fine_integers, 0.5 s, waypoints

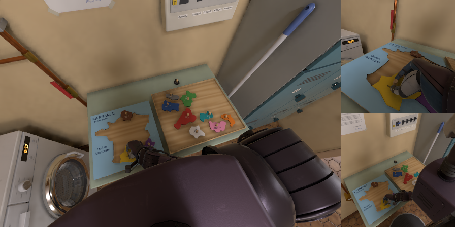R 280 131 911, -1 53 -85, 100 6 3, 8, tips 13 25 104, 13 54 105, 6 38 54, -9 34 48, -18 35 43. Camera 109 -23 1545, 43 -15 -89, -34 -94 0
28036,13117,91079,-18439,-19755,-5566,786,1290,2537,10401,1303,5385,10537,587,3782,5371,-852,3441,4777,-1841,3482,4339

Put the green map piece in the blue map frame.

28569,12095,94223,-18438,-19753,-5572,1244,1290,2143,10403,1303,5671,10536,540,3657,5885,-847,3380,5278,-1795,3378,4817
